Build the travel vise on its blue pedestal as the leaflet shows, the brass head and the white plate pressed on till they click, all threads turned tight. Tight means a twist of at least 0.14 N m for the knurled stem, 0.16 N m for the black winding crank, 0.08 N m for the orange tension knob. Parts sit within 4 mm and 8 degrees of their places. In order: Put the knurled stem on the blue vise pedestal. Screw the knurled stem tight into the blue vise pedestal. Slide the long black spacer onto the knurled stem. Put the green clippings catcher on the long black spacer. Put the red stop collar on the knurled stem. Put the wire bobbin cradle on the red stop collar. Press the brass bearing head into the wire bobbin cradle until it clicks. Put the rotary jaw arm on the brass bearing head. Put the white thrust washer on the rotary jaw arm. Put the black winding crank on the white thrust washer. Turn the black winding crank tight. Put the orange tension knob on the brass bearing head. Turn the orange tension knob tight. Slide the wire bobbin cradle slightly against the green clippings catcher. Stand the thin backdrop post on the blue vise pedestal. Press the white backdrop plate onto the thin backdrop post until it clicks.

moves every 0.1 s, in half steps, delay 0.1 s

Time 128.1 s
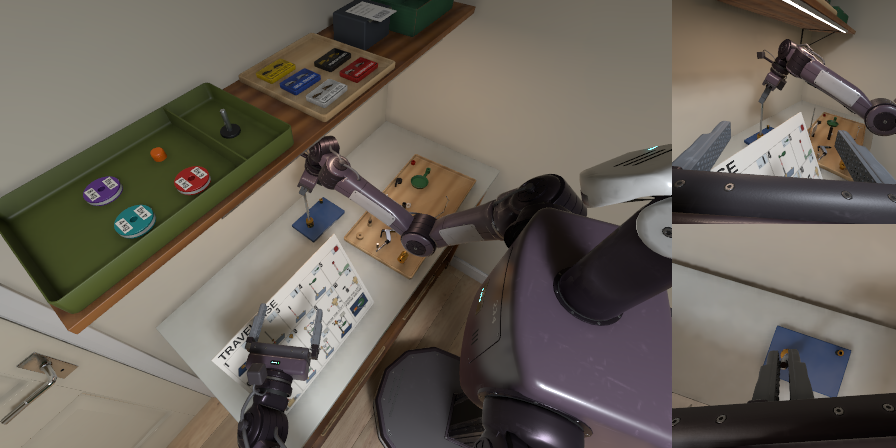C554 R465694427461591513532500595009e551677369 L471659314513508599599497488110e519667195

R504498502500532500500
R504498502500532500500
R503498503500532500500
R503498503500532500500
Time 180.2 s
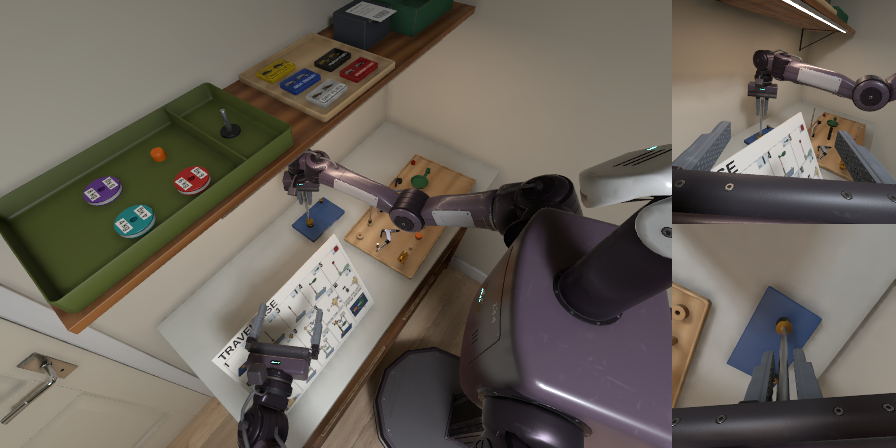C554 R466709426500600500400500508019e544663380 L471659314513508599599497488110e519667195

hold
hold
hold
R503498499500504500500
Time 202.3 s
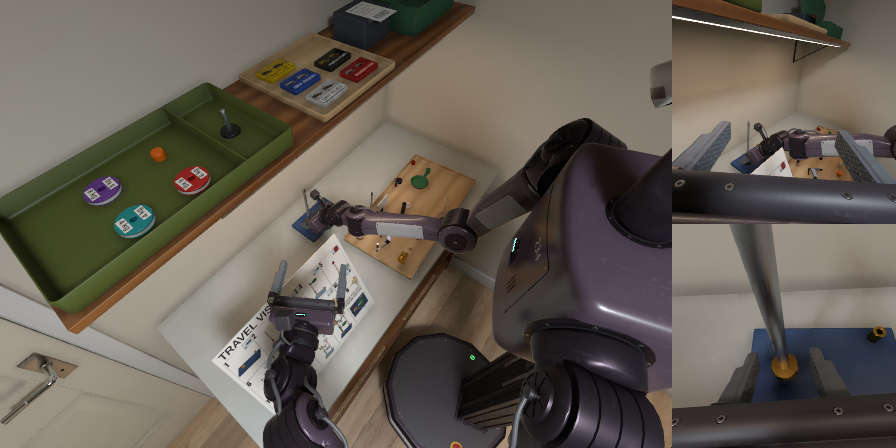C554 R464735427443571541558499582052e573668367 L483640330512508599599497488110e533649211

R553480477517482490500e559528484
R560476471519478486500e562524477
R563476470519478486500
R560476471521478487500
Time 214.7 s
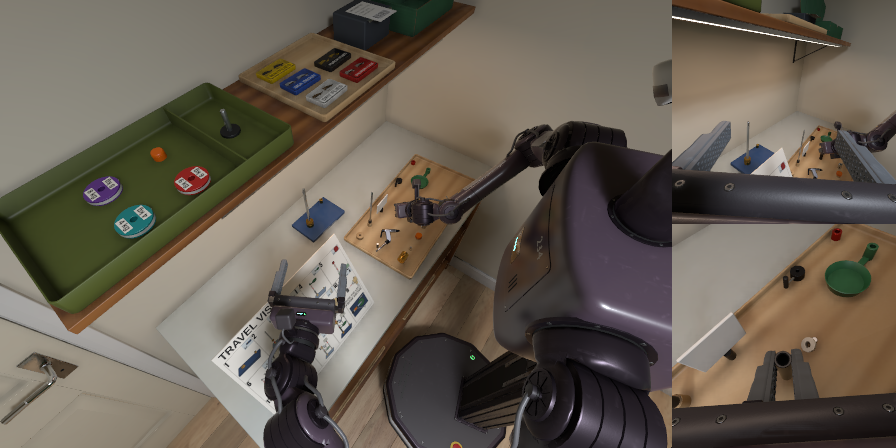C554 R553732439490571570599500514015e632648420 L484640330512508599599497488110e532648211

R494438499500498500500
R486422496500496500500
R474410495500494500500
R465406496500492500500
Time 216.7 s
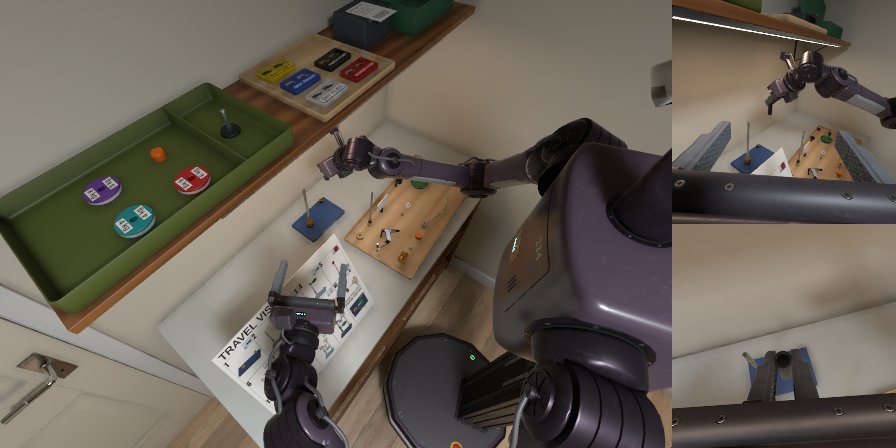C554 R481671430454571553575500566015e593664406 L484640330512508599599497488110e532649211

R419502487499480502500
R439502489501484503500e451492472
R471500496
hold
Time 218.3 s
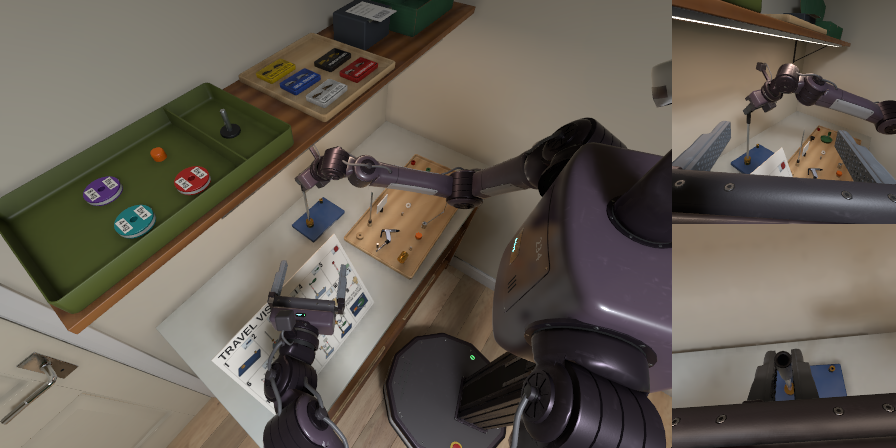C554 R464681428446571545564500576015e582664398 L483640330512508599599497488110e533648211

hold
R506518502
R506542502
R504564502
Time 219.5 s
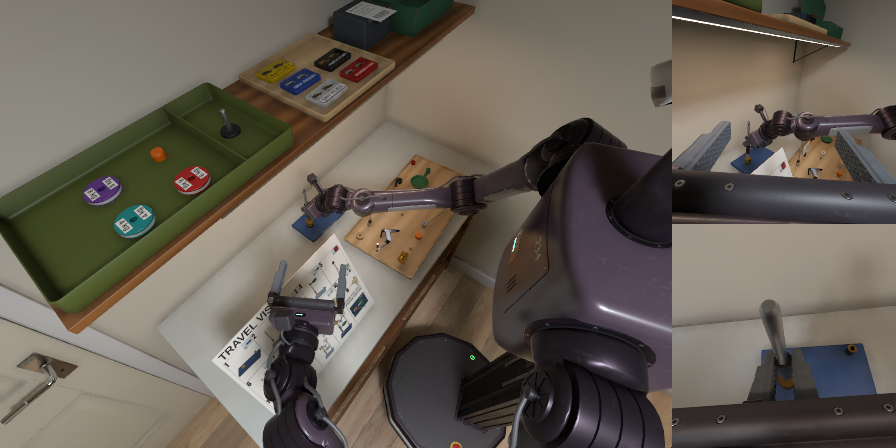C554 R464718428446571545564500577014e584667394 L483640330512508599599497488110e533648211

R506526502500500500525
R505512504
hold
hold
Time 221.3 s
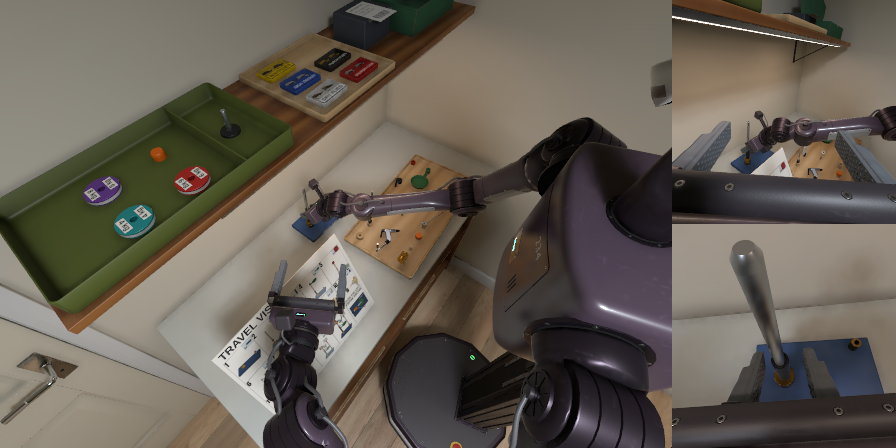C554 R465723428446571545564500577039e583667393 L483640330512508599599497488110e533648211

hold
R506490496
R515480489
R527468483
R534458476
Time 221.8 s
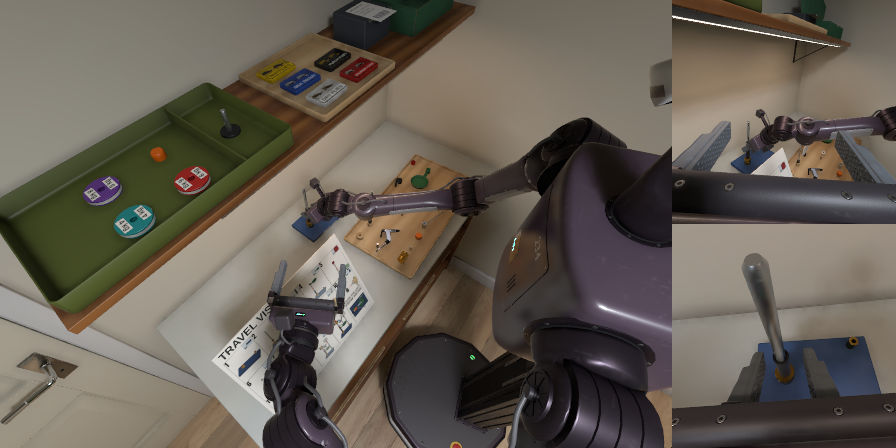C554 R467720427446571545564500577039e585668393 L483640330512508599599497488110e533648211

R533456475
R526466481
R515478489
R508490497
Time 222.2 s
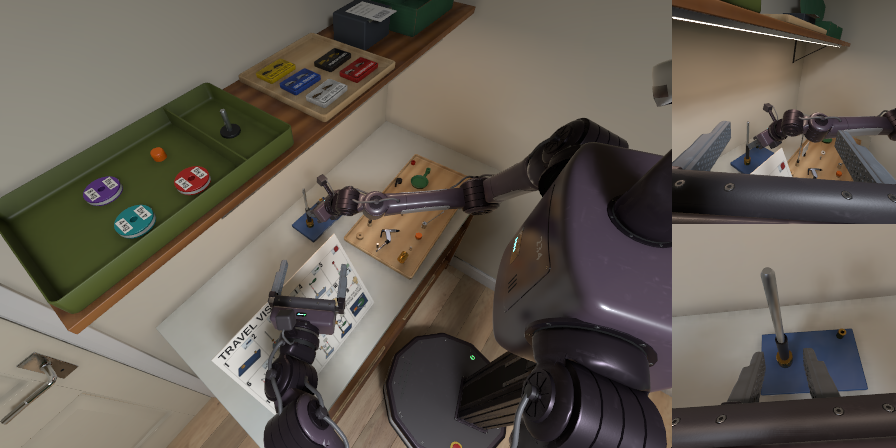C554 R473712422446571545564500577039e592669395 L484640330512508599599497488110e533648211

hold
hold
hold
R503498499e495496507
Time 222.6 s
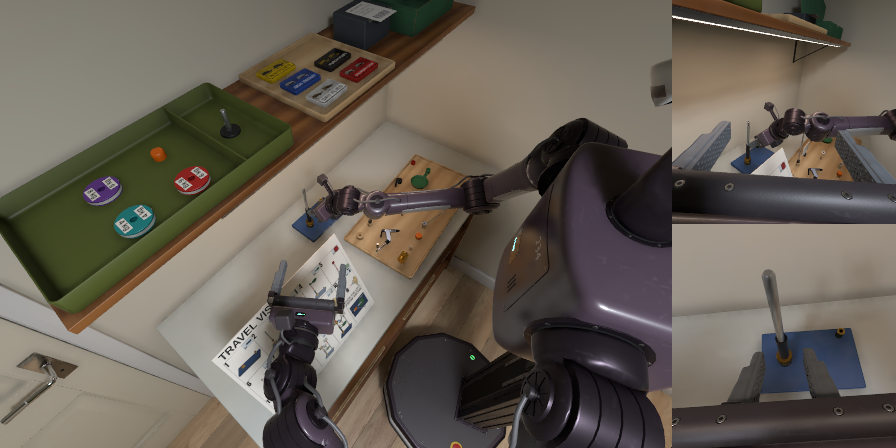C554 R473711422446571545564500577039e593669396 L483640330512508599599497488110e533648211

Re495484528
Re493472547
Re491468551
Re489466547
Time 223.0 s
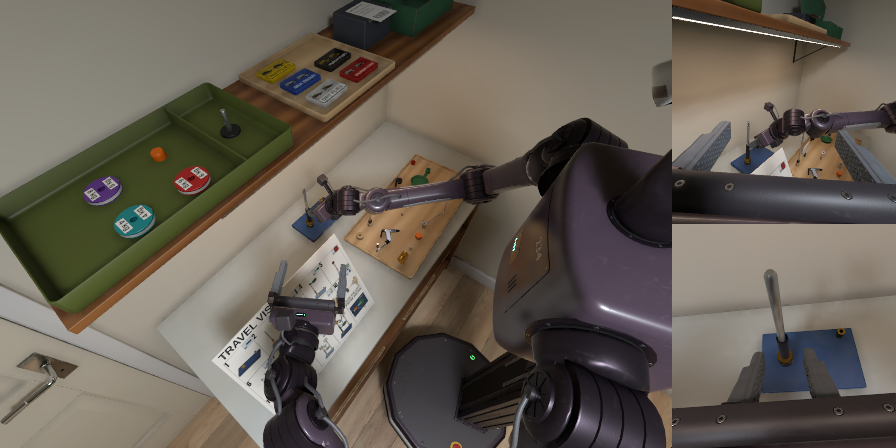C554 R473711421446571546564500577039e593666402 L483640330512508599599497488110e533648211

Re486462544
Re483460540
Re480460537
Re477460534
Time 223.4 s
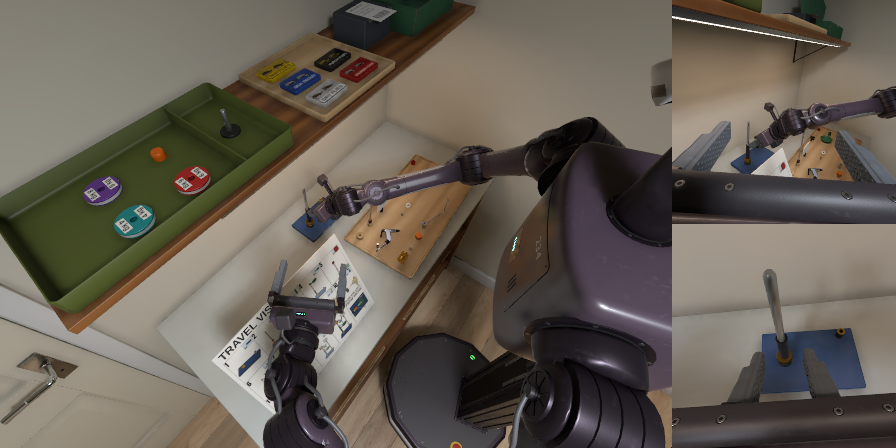C554 R473711422446571546564500577039e591657412 L483640330512508599599497488110e533648211

Re474458530
Re472456525
Re475462518
hold
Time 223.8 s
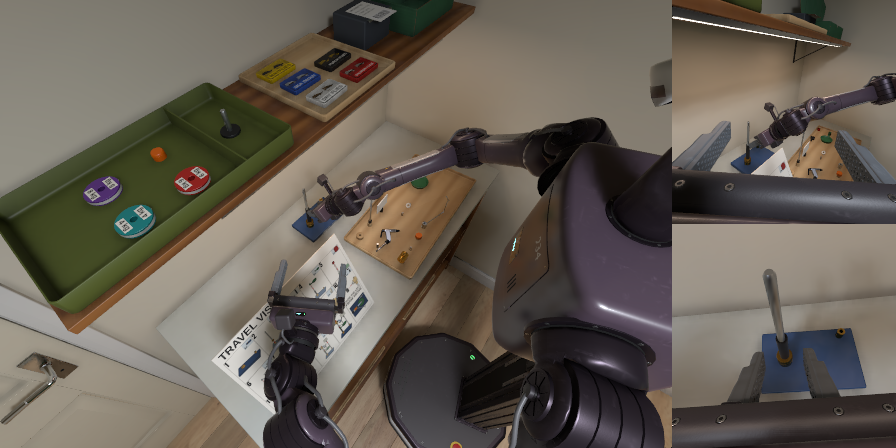C554 R473711422446571546564500577039e586648420 L483640330512508599599497488110e533648211

hold
R506482501500506500500
R509460504500516500500
R512440507500524500500
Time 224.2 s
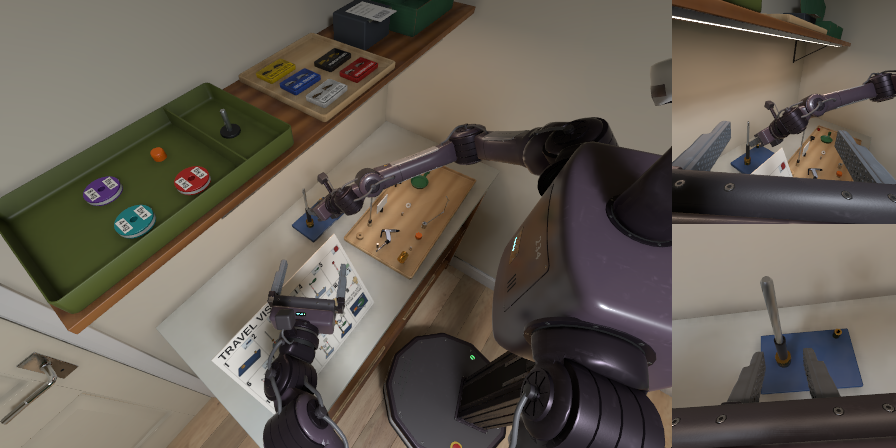C554 R473709422448571548567500574039e585645421 L484640330512508599599497488110e533648211

R516424509502530501503
R525422517504534500500
R539430525503536499500
R556446537503538499500
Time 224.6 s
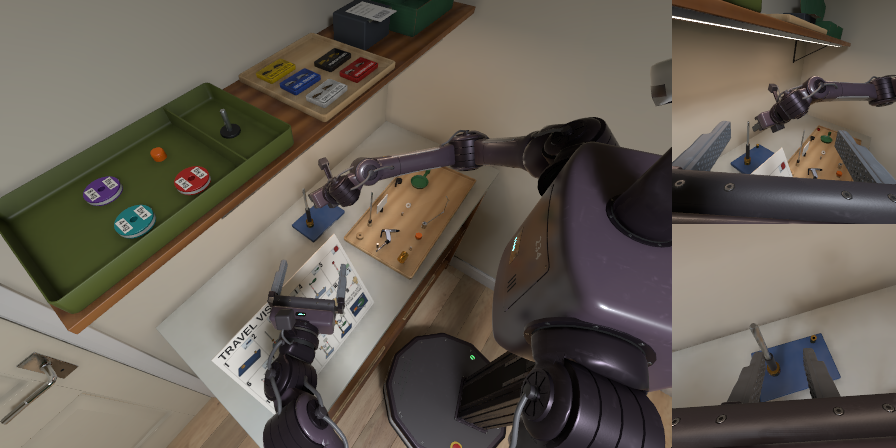C554 R478693425460570559582499557039e584649418 L483640330512508599599497488110e533648211

R574462547504538500500
R586478554504536500500
R594490560503534499500
R598496561503532499500
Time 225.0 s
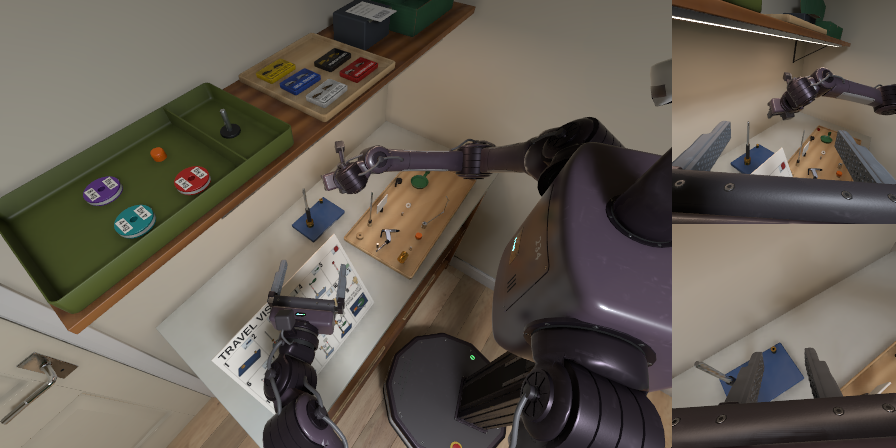C554 R494686435478569569595498532042e590655415 L483640330512508599599497488110e533648211

R598498561503532499500
R598500561503534499500
R597500559504534500500
R595498558504532500500
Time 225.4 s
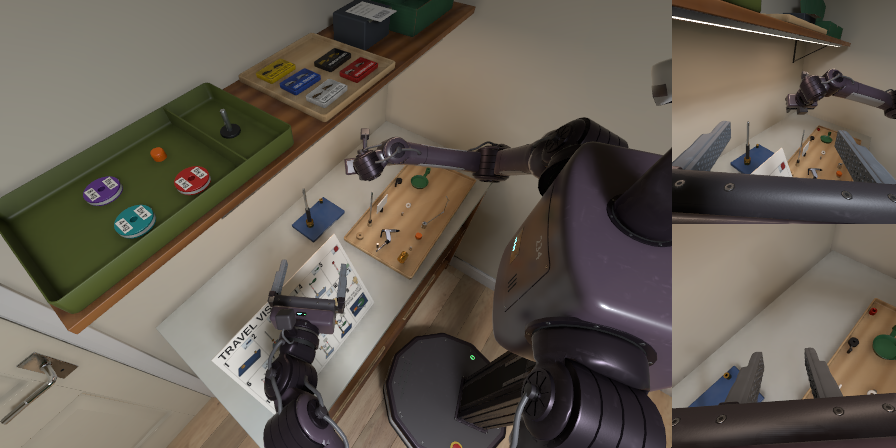C554 R515686449496567574600498508042e603658415 L484640330512508599599497488110e533648211

R595498558503532499500
R596498556503532499500
R596498556503532499500
R596498556503532499500
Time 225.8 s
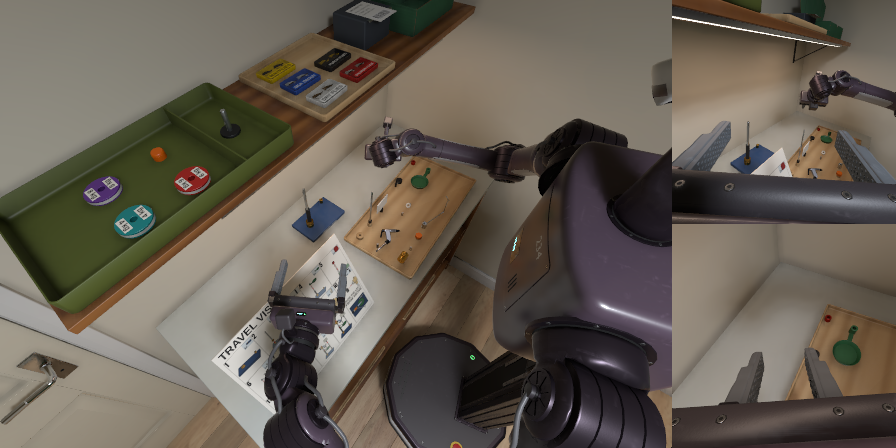C554 R536685462514566574599497484042e614659414 L484640330512508599599497488110e533648211

R596498554503532499500
R595500553504532500500
R593502553504532500500
R593512553503534499500
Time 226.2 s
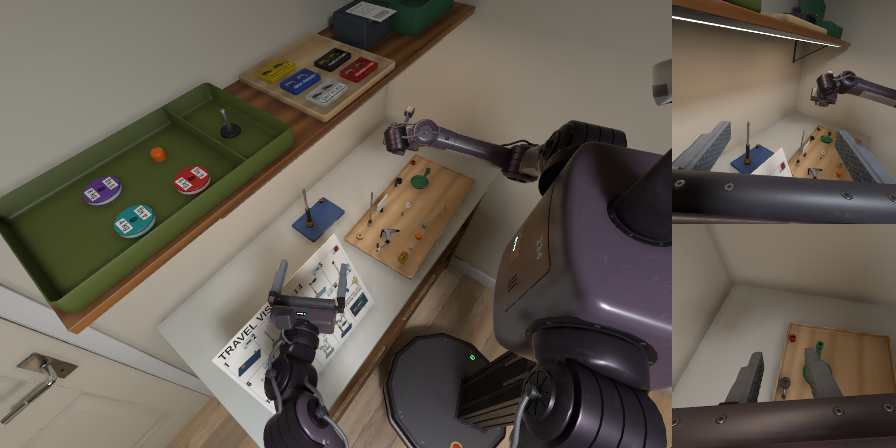C554 R557686475532564570592498460042e624658414 L484640330512508599599497488110e533648211

R588528548502534501500
R572552540503532499500
R555574528503528499500
R536590518504524502500
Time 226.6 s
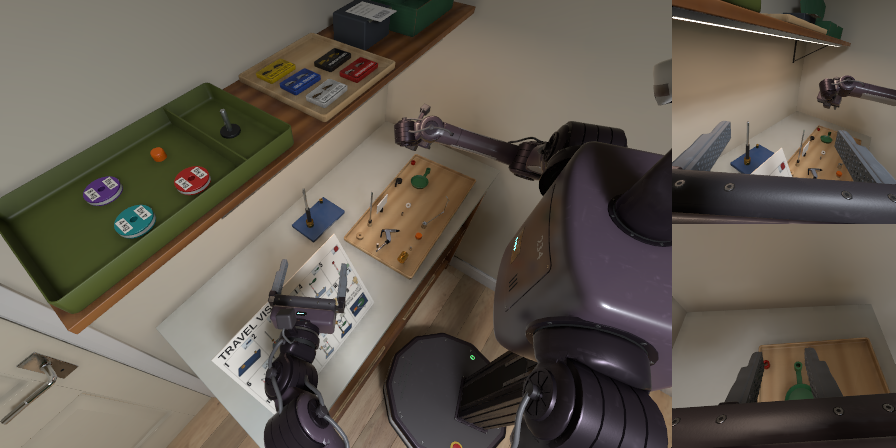C554 R574695485549563560578498438042e628656414 L484640330512508599599497488110e532648211

R523598508502520501500
R516596503502518501500
R514590502502518501500
R513572501502514501500
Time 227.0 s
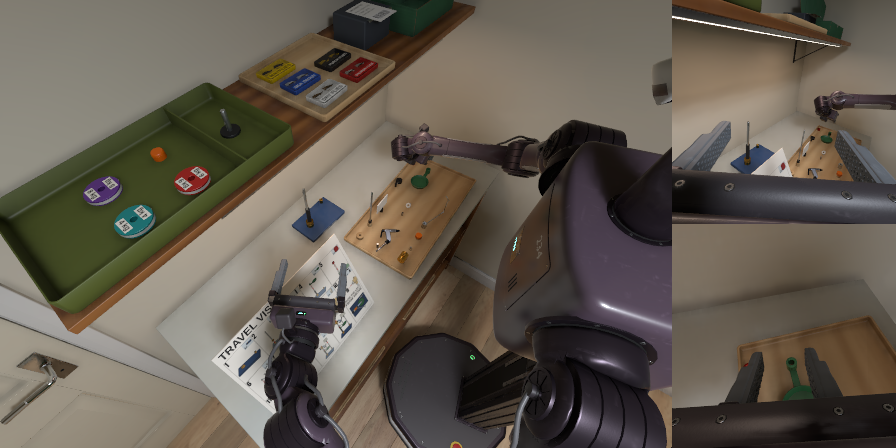C554 R579717488558562553567500426042e624656416 L484640330512508599599497488110e532648211

R509550499502508501500
R505526498500504500500
hold
hold
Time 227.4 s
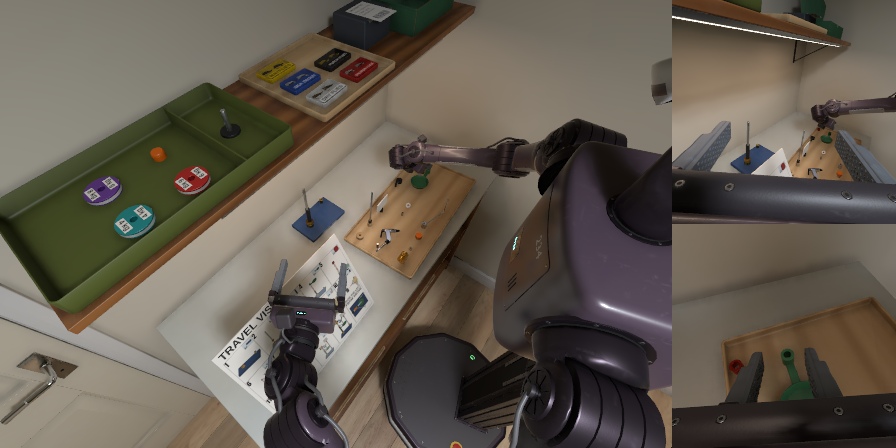C554 R581726488562561549562500422042e617657416 L484640330512508599599497488110e533648211

hold
hold
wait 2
R500498496
hold
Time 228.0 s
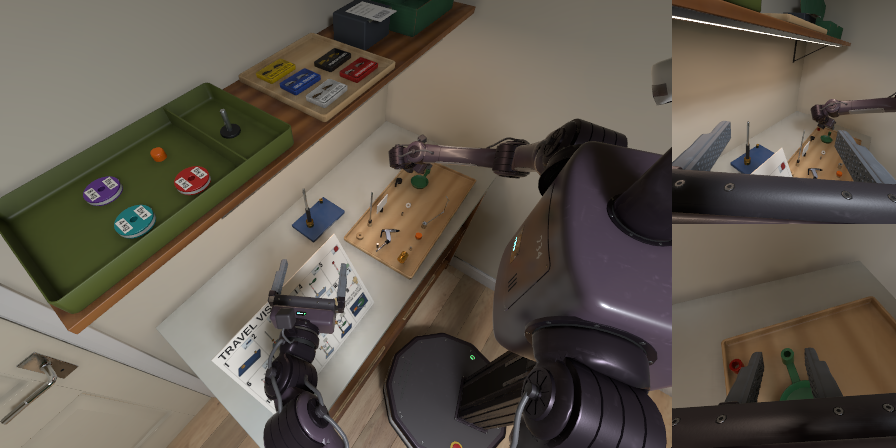C554 R581726488561562549563500422042e617657416 L484640330512508599599497488110e533648211

hold
hold
R508512501
R515526506
R520536509
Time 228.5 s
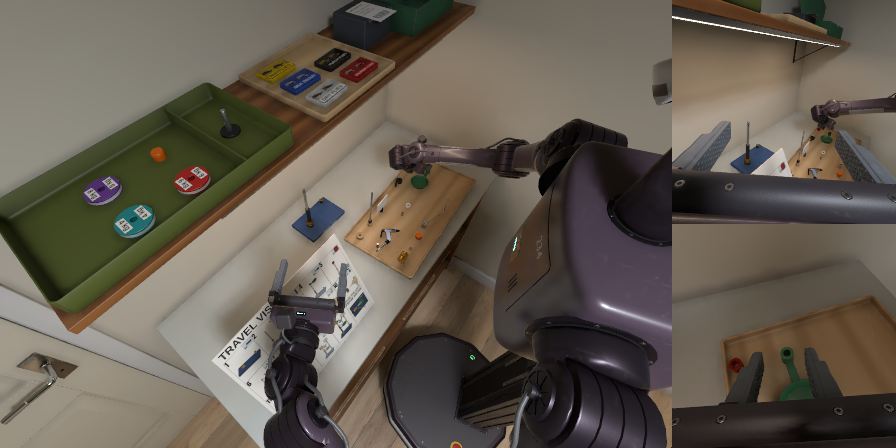C554 R581728488561562549563500422042e617657416 L484640330512508599599497488110e533648211

R524540510
R523536512
R519526512
R516520509
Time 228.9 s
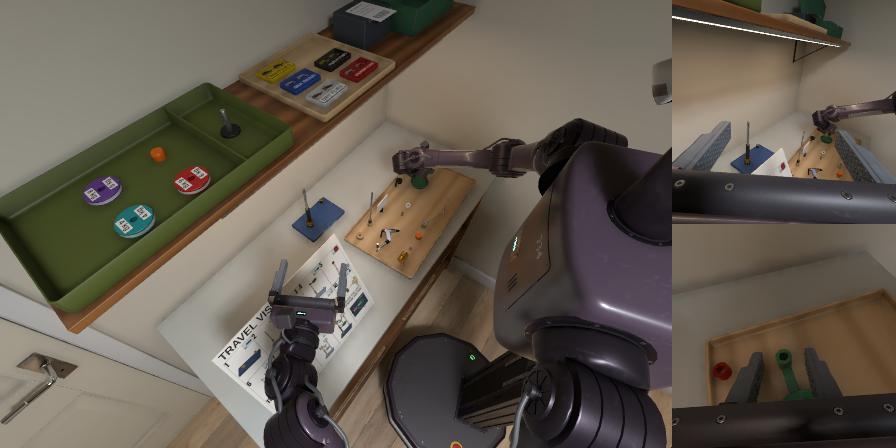C554 R586736491562562549563500422042e614657417 L484640330512508599599497488110e533648211

R513516505
R509508504
hold
hold
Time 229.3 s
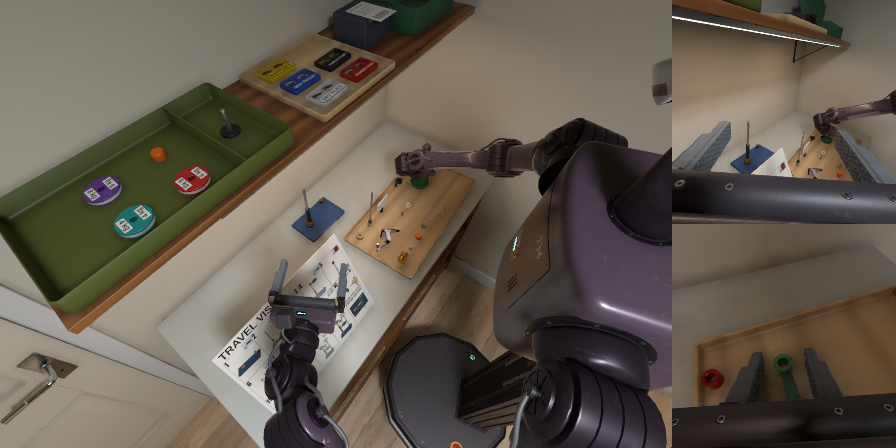C554 R588740493561562549563500422042e612657417 L484640330512508599599497488110e533648211

R502496496500500500460
R502496496500500500460
R503498499500500500460
hold
hold
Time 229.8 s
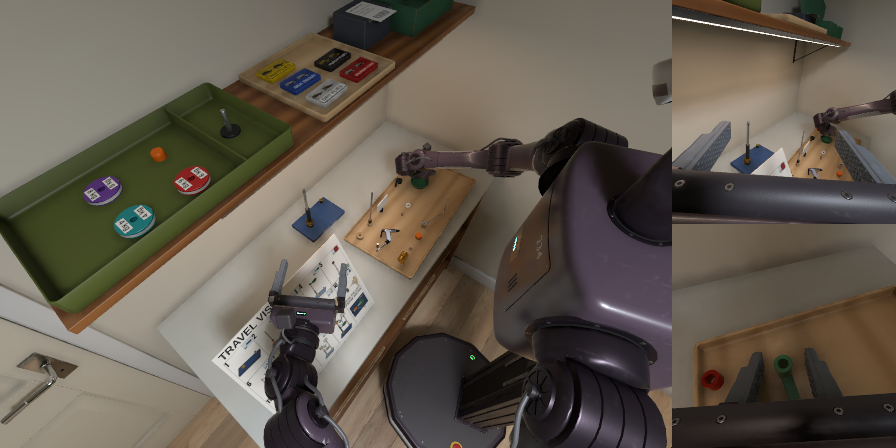C554 R588740493561562549563500422035e612657417 L484640330512508599599497488110e533648211

R502498496502500501472
hold
R502498496500500500500
R501498498
hold
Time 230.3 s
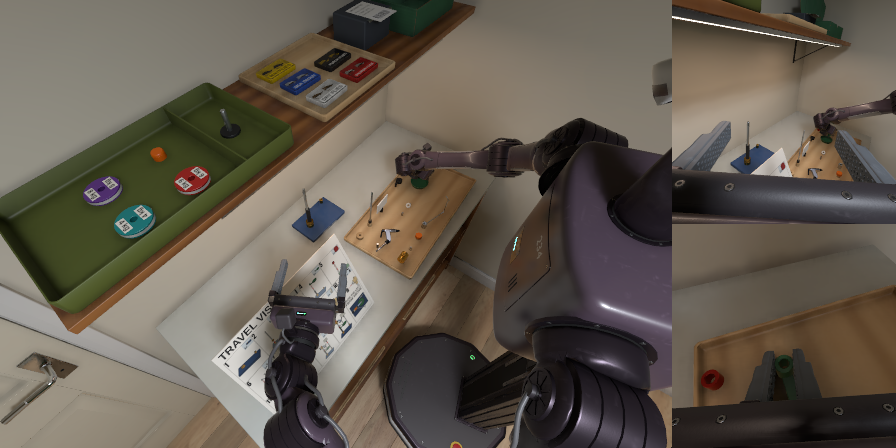C554 R588740493561562549563500422018e613657417 L484640330512508599599497488110e533648211

hold
hold
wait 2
R501480498
R497462497500498500500
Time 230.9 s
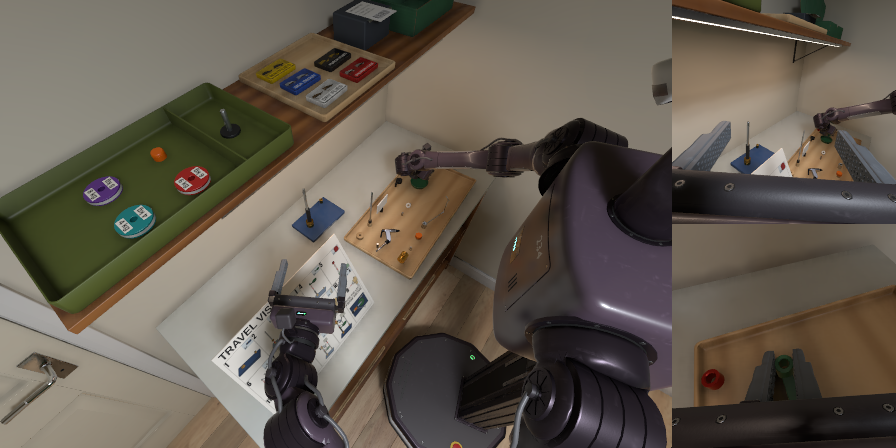C554 R588740493561562549563500422018e612657417 L484640330512508599599497488110e532648211

R482454490500486500500
R468456484500474500500
R457464479500468500500
R450472479500466500500
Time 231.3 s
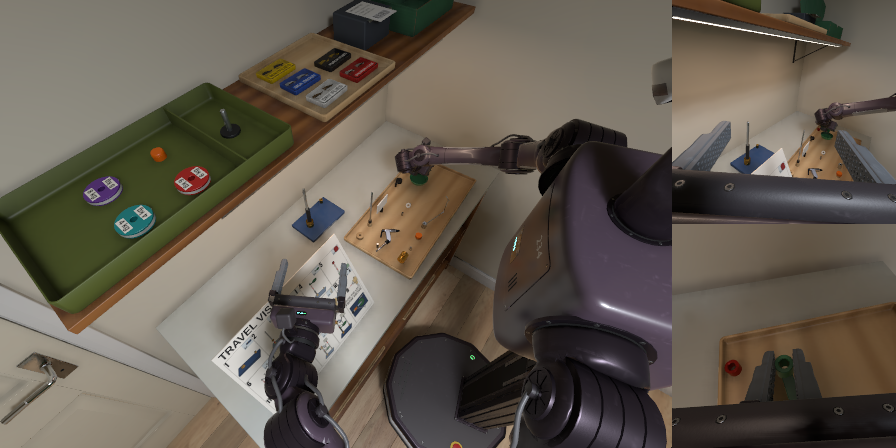C554 R583730491554562558573500432018e620655418 L484640330512508599599497488110e533648211

R448478478500466500500
R448478478500464500500
R448478478500464500500
R449478476500464500500
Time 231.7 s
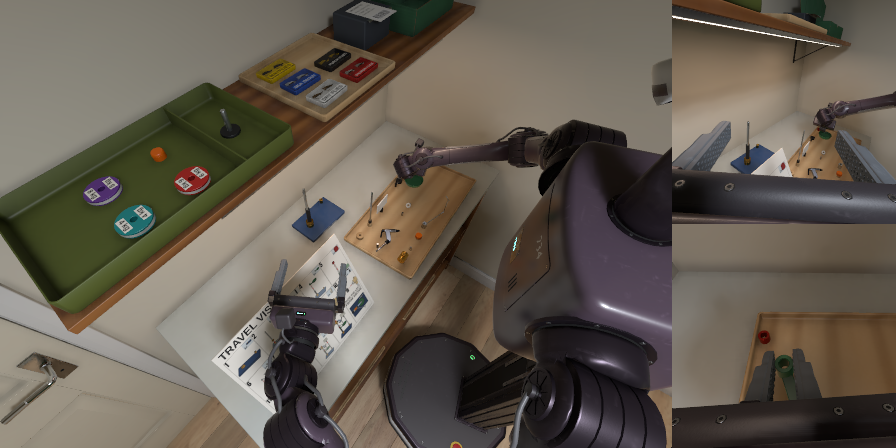C554 R571726486536562570589500454018e626651420 L484640330512508599599497488110e532648211

R449476476500464500500
R449476476500466500500
R447476477499464502500
R447478475499464502500
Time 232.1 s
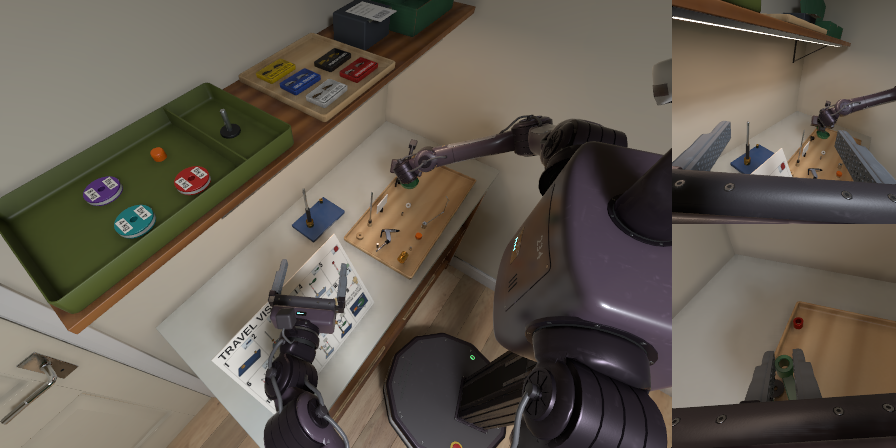C554 R559721481516562577598500480018e627644425 L484640330512508599599497488110e532648211

R447478475500464500500
R448476474500464500500
R448476474500464500500e498474514
R448478474500464500500e500478511
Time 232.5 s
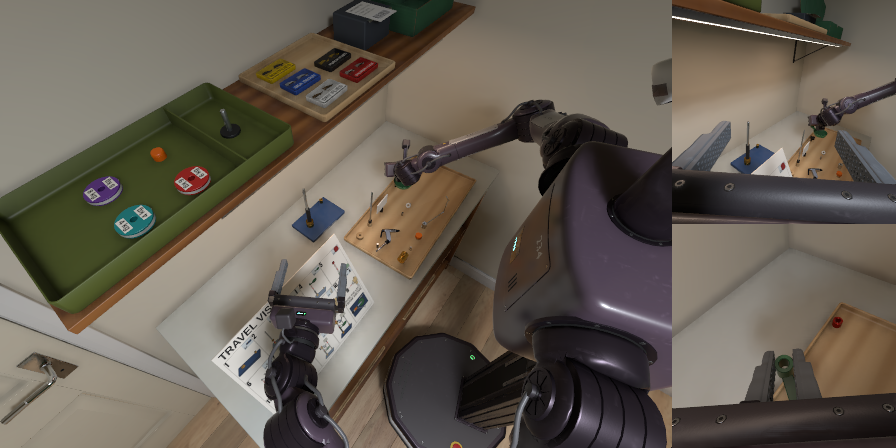C554 R547716476494562578600500508018e627636430 L484640330512508599599497488110e532648211

R448476474499464502500
R448474474499464502500
R447478471500464500500
R447478471500464500500
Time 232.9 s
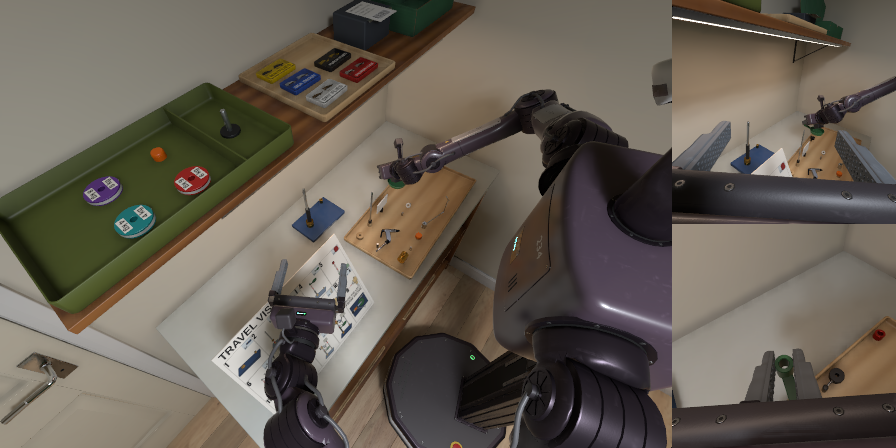C554 R535711470472562574594500535018e627630432 L484640330512508599599497488110e532648211

R450476470500464500500
R450476470502464501500
R448476469499464502500
R450476470499464502500
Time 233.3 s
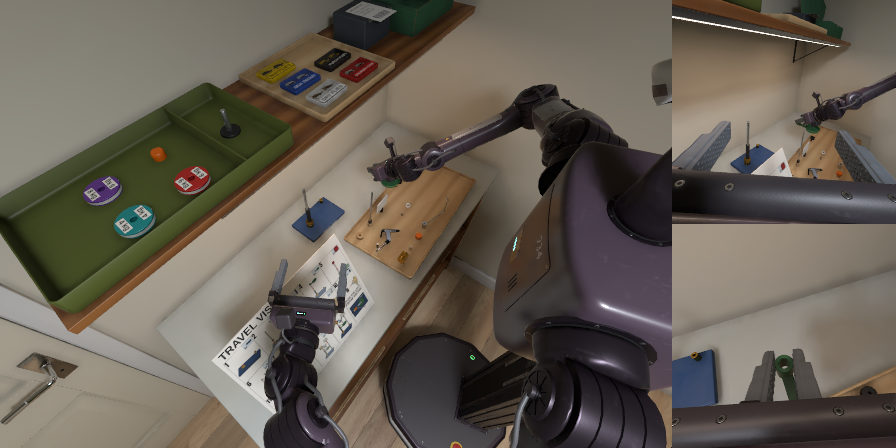C554 R523707463453562563580500560018e627627433 L484640330512508599599497488110e532648211

R450476470500464500500
R451478468500464500500
R451476468500464500500
R452478469500464500500
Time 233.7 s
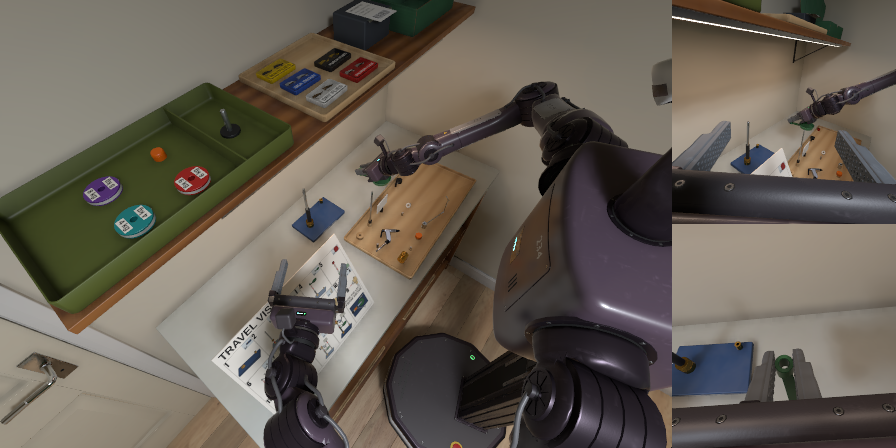C554 R511702457438562548561500579018e626626434 L484640330512508599599497488110e532648211

R452476469500464500500
R453476467500464500500
R453478467500464500500
R453478467499464502500
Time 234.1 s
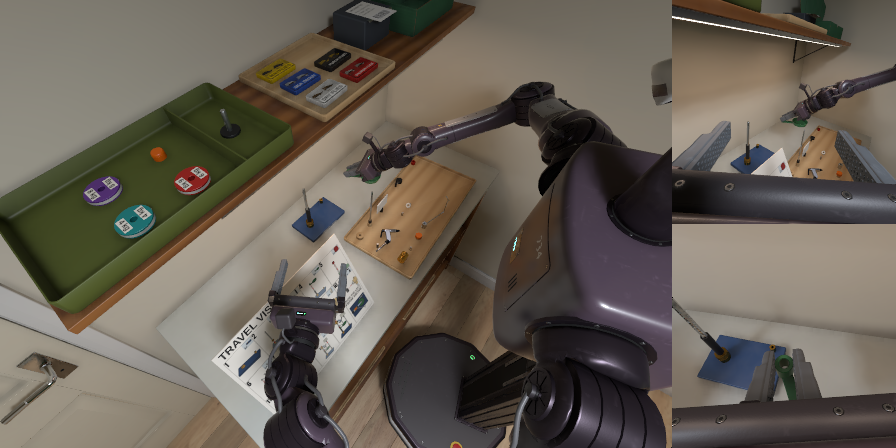C554 R500697450427562529537500593018e623626435 L484640330512508599599497488110e533648211

R453476467499464502500
R454476465500464500500
R454476465500464500500
R456476466500464500500
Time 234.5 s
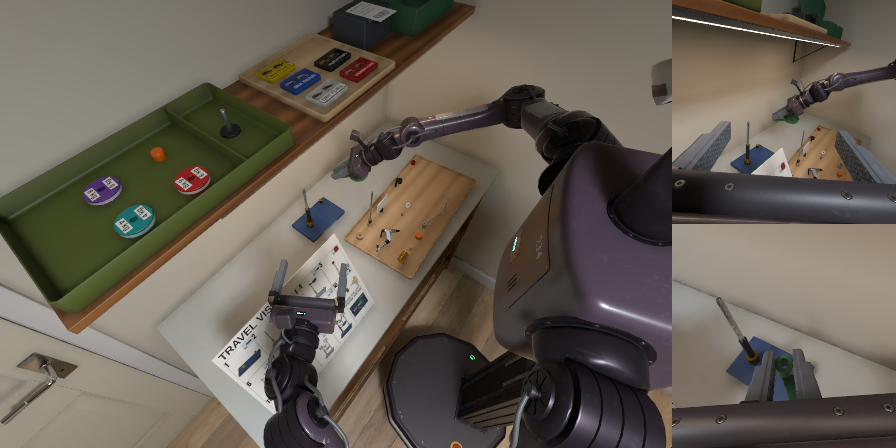C554 R489693443421561507509500600018e618628435 L484640330512508599599497488110e533648211

R456476466500464500500
R458476467500464500500
R458476467500464500500
R457478469501464498500
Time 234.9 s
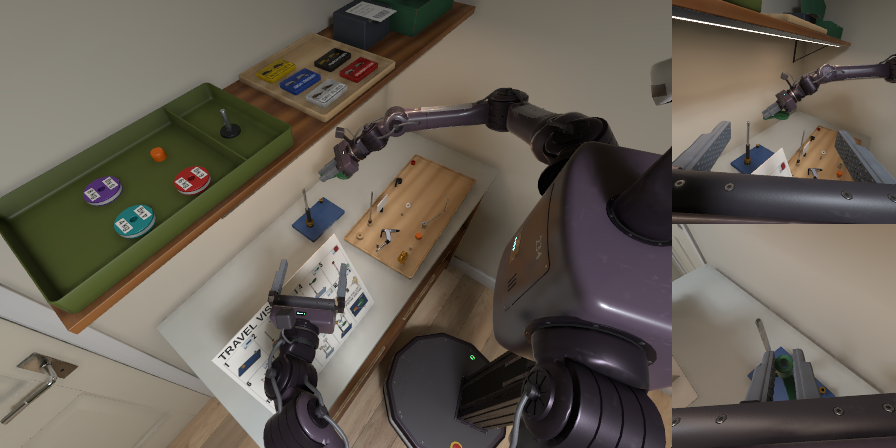C554 R479688436422561485481500598018e608630434 L484640330512508599599497488110e533648211

R458478467501464498500
R458476467500464500500
R460478467500464500500
R463478469500468500500
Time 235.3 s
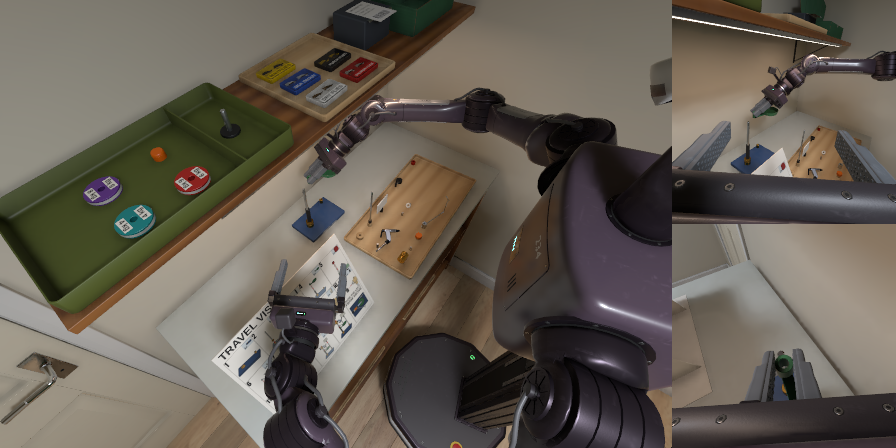C554 R468683429430562464454500589018e592628432 L484640330512508599599497488110e533648211

R480484481500480500500
R496492494
hold
hold
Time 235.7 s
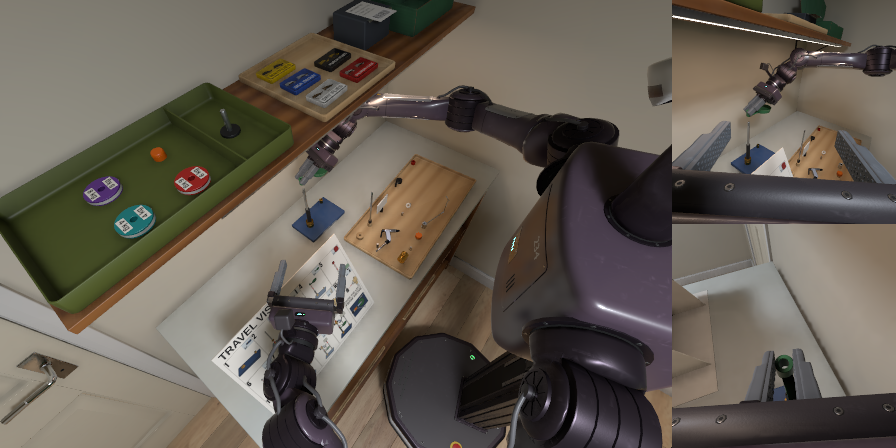C554 R464681425435562455444501583018e580625429 L483640330512508599599497488110e533648211

hold
hold
R502512496503500499500
R502524496505502498500
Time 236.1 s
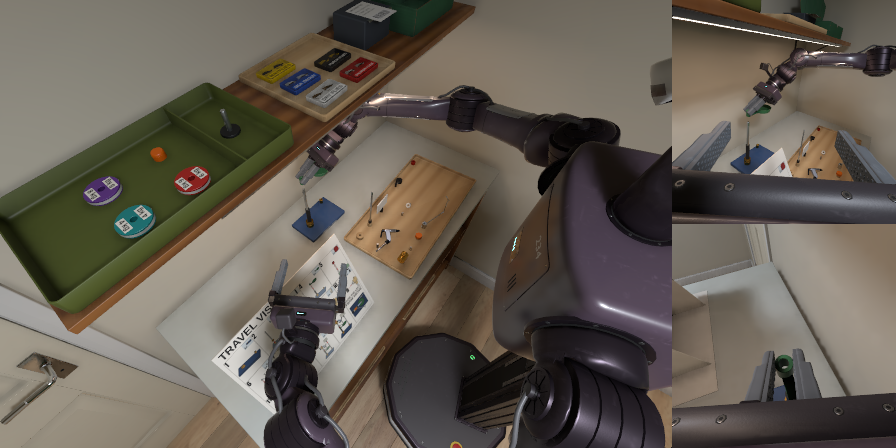C554 R464681426435562456444500583018e580625429 L484640330512508599599497488110e533648211

R503526497503502497500
R505522498
R505518498
R503516499
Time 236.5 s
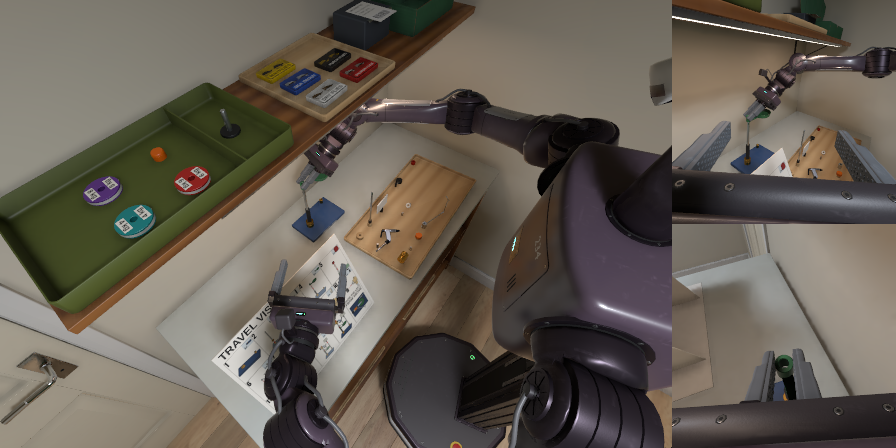C554 R464687425436564457444500583018e579626429 L484640330512508599599497488110e533648211

hold
hold
R504498500
hold
